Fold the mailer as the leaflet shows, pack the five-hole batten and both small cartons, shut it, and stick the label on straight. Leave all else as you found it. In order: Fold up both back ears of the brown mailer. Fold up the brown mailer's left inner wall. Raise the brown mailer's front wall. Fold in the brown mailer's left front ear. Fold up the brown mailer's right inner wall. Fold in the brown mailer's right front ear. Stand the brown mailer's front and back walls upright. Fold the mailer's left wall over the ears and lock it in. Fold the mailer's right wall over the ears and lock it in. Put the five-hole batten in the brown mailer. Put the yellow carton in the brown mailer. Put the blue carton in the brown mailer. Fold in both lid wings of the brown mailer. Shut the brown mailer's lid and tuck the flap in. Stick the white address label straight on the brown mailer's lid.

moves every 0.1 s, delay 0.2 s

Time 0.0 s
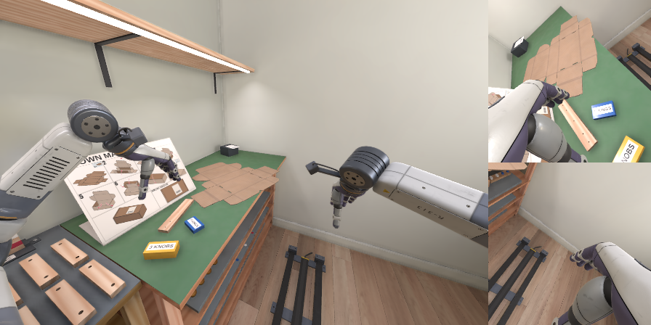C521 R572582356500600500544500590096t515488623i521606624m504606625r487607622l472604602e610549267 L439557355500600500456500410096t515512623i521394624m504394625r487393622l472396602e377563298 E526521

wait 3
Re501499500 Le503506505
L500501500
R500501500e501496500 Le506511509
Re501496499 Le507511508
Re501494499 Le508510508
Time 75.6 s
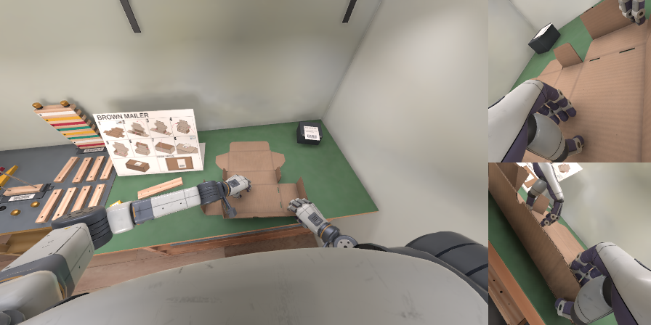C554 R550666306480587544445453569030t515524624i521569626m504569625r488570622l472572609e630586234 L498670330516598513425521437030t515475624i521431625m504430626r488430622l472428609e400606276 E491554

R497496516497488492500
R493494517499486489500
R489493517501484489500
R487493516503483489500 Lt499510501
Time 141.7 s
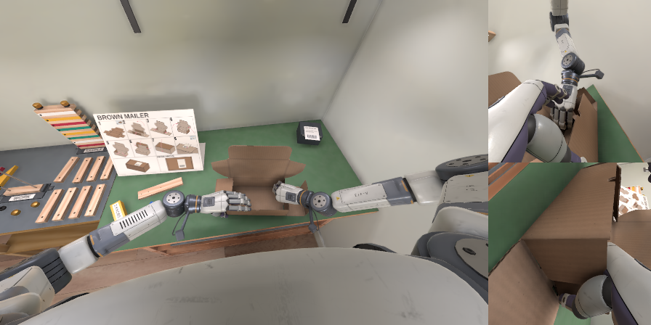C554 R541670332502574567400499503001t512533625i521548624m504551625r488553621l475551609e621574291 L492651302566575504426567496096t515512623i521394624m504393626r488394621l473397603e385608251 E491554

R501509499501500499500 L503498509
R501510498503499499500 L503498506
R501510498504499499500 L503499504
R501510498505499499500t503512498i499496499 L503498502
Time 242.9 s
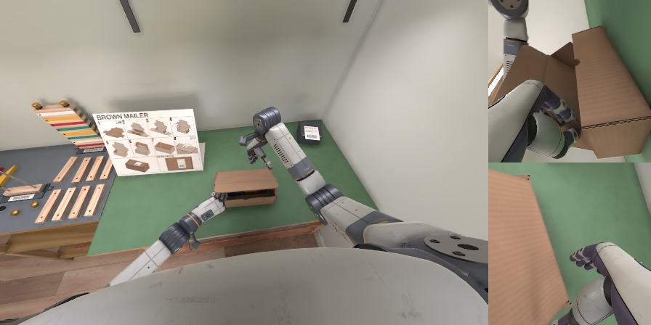C554 R515643350534584458445554563096t515488623i521606624m504606625r488607621l472602603e561617297 L474650322507530595403525499000t515464623i520453624m507451624r488448620l473435608e397620214 E491554

R482509493497503503500l500502499e500497504
R491506495501500505500e508500499
R499503497502499504500e511501497
R500502498
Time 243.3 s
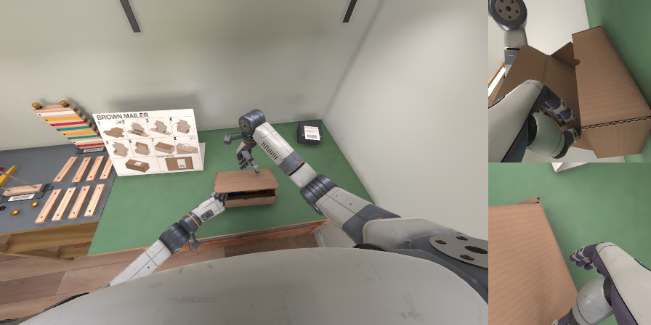C554 R504647347530579447449561561096t515488623i521606624m504606625r488607621l472603603e557613301 L474650322507530595403526499000t515464623i520453624m507451624r488448620l473435608e398620214 E491554

hold
Lt505468485i498526483m498510495r501507496
hold
hold
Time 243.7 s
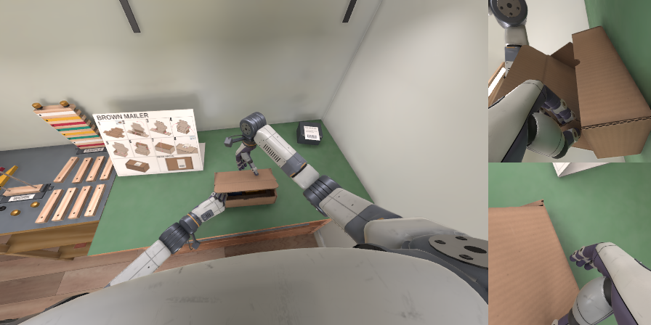C554 R504648346528581448446558561096t515488623i521606624m504606625r488607621l472604602e560613301 L474650322507530595403526499000t515464623i520453624m507451624r488448620l473435608e397620214 E491554

hold
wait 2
Lt503479492i499516491m499506497r501504498
Lt500496499i500503499m500501500r500501500
Lt500502500i500498500m501498500r500498500l500498500
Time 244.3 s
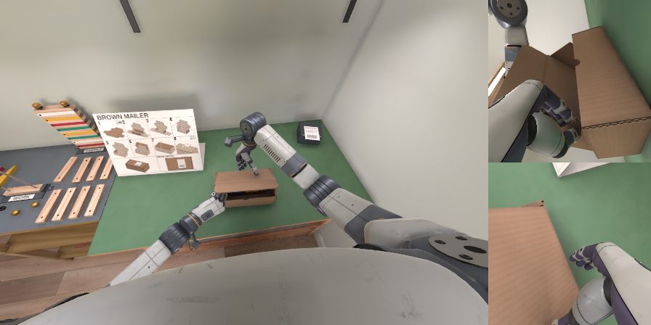C554 R504648346528581448446558561096t515488623i521606624m504606625r488607621l472604602e560613301 L474650322507530595403525499000t515464623i520453624m505451625r488448619l473435608e397620214 E491554

Lt500503500i500496500m501496500r500496500l500496500
Lt500507500i500489500m501489500r500492500l500492500
Lt501520500i500479500m500477500r499478501l499481501
Lt501535499i500468501m499474500r500474502l498473498
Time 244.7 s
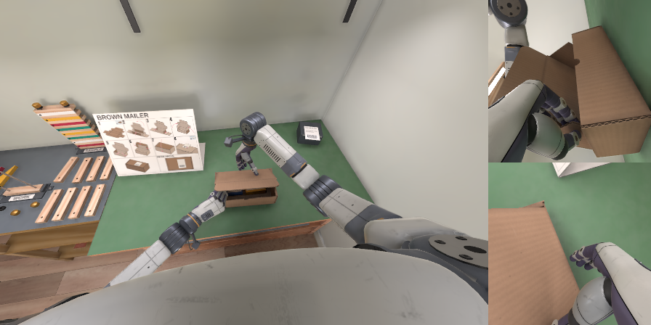C554 R504648346528581448446558561096t515487623i521606624m504606625r488607621l472604602e560613301 L474650322507531595403526499008t514469623i520448624m506445625r488443620l473431609e397620214 E491554

Lt501539499i500462502m498465501r500470502l499473494
Lt500526499i500467501m498471502r500472502l501483493
Lm499476500r500477499l501491495
Rt500501500 Li501490498r500486498
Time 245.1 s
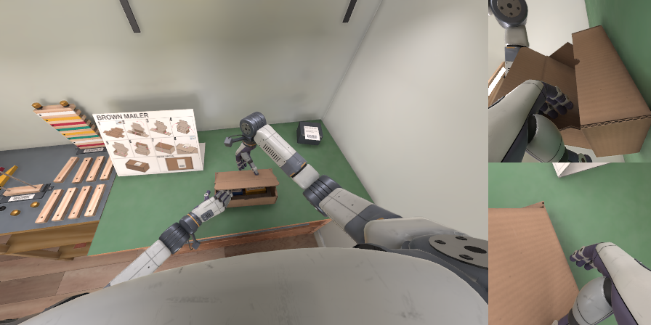C554 R504648346528581448446558561096t515487623i521606624m504606625r488607621l472604602e560613301 L474650322507530595403526499082t515507624i520409627m505411626r488412623l471401605e397620214 E491554

hold
hold
Rt500502500
hold
hold
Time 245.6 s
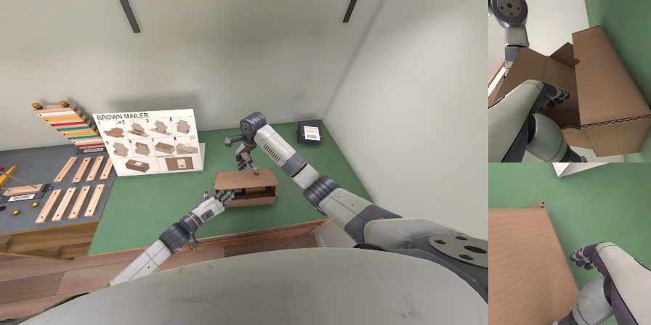C554 R504648346528581448446558561096t515487622i521606624m504606625r488607621l472604602e560613301 L474650322507530595403526499096t515512623i521394624m504394626r488393621l473399604e397620214 E491554

Rt501503501
Rt501504501
Rt501505501 L500501499
Rt501504501 L501501497
L501501492
Rt502502500 L501500486
L501499479
R500501499501500501500t502503501e505499501 L501498474
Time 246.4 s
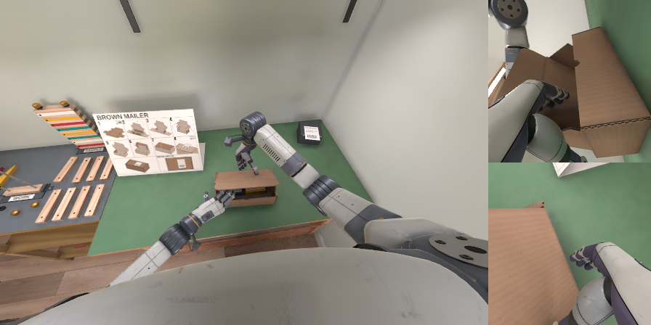C554 R504648346528581448446558561096t515490623i521606624m504606625r488607621l472604602e560613301 L474651321507530595403526499096t515512623i521394624m504394626r488393621l473399604e398620213 E491554

R501501499502499502500t501502501e509499501 L496497473
R502502498503497503500e514499500 L488495476
R503502497504496505500 L478494481500499500500
R503503497505495507500 L470494487499498499500
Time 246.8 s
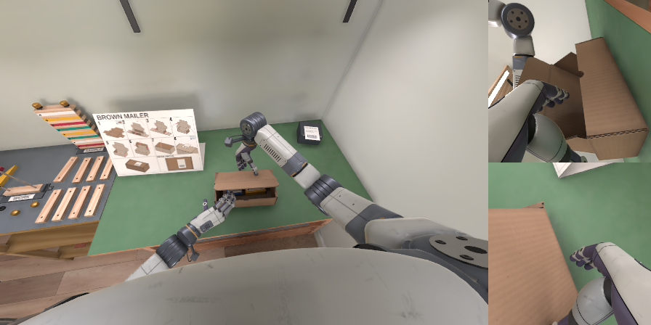C554 R504648346528581449445557561096t516490623i521606624m504606625r488607621l472604602e561613301 L474650312507531595403526499096t515512623i521394624m504394626r488393621l473399604e398618205 E491554

R503504496506495508500t500501500 L468493492496496497500
R503504497506496507500 L471493498493492494500
R503504497506498507500 L477492502490488491500
R503503498506500506500t500501500 L481491505488485489500
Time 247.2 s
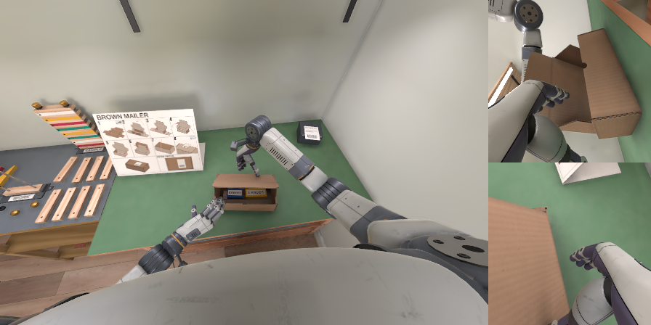C554 R505649346524586456437548561096t516491623i521606624m504606625r488607621l472604602e567614299 L464647306506532594404527496096t515512623i521394624m504394626r488393621l473399604e392610197 E491554

R503504498505500506500 L484490506487483488500
R502504498505500506500 L487490506486483488500
R502504498505501506500t499499500 L491492506486483488500
R502504497506501506500 L497492507486483488500
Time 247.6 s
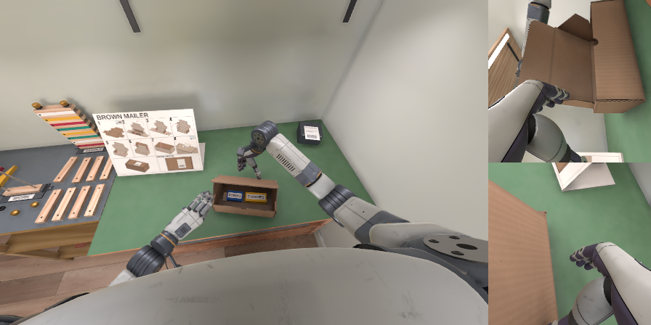C554 R505651345516592464432537563096t516492623i521606624m504606625r488607621l472604602e573617293 L454644307493549587413539471096t515512623i521394624m504394626r488393621l473399604e399611188 E491554

R502504498506501507500t499497500 L501493507487483488500
R502504498506501507500 L504492507487483488500
R502504498505501507500t500498500 L504493507486483488500
R501504498505501506500 L504493508486484488500
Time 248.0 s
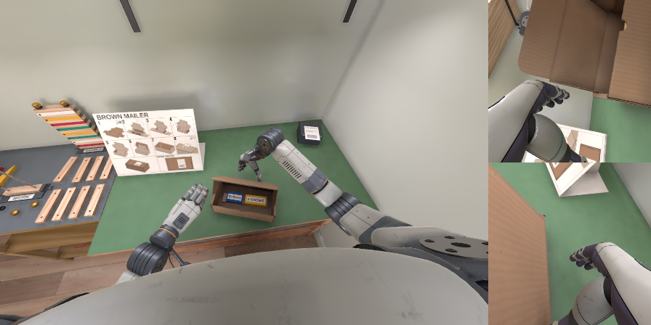C554 R506652344509595470430528566096t515490623i521606624m504606625r488607621l472604602e576619288 L453642309485564575427544448096t515512623i521394624m504394626r488393621l473399604e413616185 E491554

R502504499505501505500 L502494507488486490500e545514511
R501502499504501504500 L502495505491489492500e527509511
R500501499503501503500 L501496503494493495500e515506509
Le508503504
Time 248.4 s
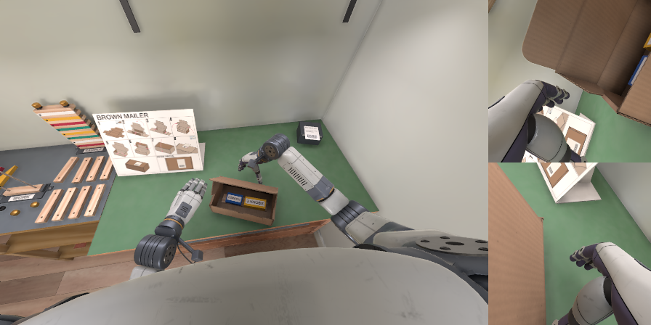C554 R506654344501597477429517568096t515488623i521606624m504606625r488607621l472604602e580621283 L454640311482579558447542426096t515512623i521394624m504394626r488393621l473399604e434623186 E491554

L500500501
hold
hold
L500500500500499500500
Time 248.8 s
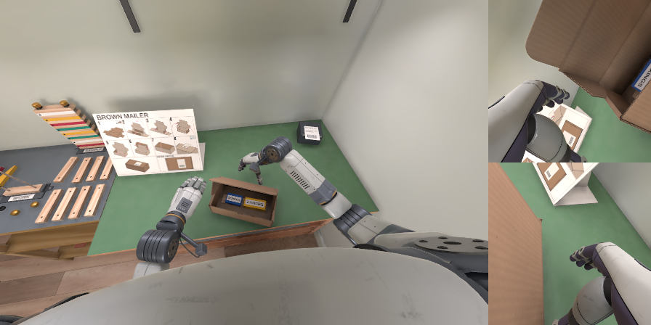C554 R506654344498598479429513569096t515488623i521606624m504606625r488607621l472604602e581622281 L454639312482583553454540421096t515512623i521394624m504394626r488393621l473399604e439624188 E491554

hold
hold
hold
hold
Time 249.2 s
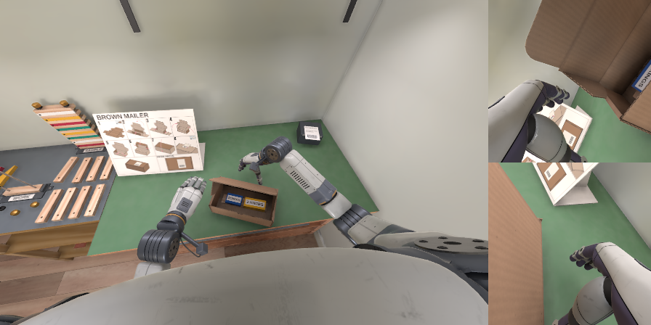C554 R506654344498598479429513569096t515488623i521606624m504606625r488607621l472604602e581622281 L454639312481583553455540421096t515512623i521394624m504394626r488393621l473399604e440624188 E491554

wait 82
Rt501500500
hold
hold
R500500501 Lt500497501i500501501m500501500r500502500l499500500
R500499504 L500501498499501498500t500484501i500512501m500512499r500513500l500511505e489499500
R500497509499500499500 L500502496497501496500t500484501i500514501l500511505e481499501
R499493517498500498500 L500504493495501494500t500488500i500513500m500511500r500512500l500512503e474498501
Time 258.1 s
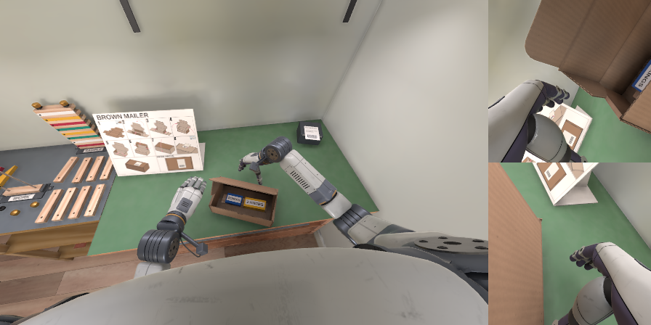C554 R506654344498598479429513569096t515488623i521606624m504606625r488607621l472604602e581622281 L454639312481583553455540421096t515512623i521395624m504394626r488394621l473399604e440624188 E491554

R498491524498500497500 L501506491493502492500t500489500i500511500m500512500r500513500l500512501
R497490528498501497500 L501507489491502490500t500487500i500512500m500512500r500513500l500511500
R498490529497501497500 L501507488490502489500t500487500i500512500m500512500r500512500l500511500
R498489528497501497500 L501507488491502489500t500490500i500512500m500512500r500512500l500504500
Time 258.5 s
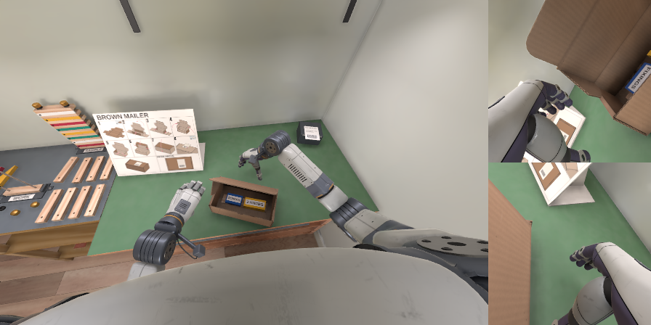C554 R506652349500597477430516569096t515488623i521606624m504606625r488607621l472604602e578620286 L455641309488587548456539419068t515494624i521412625m504409625r488411621l473416609e431624189 E491554

R498489527497501497500 L501507488491502490500t500491500i500510500m500512500r500511500l500504500
R498490526498501497500 L501507488491502490500t500498500i500505500m500505500r500505500l500503500
R498491525498500497500 L504507489492502491500t500497500i500503500m500505500r500503500
R499493519499500498500 L509506491494501494500i500502500m500501500
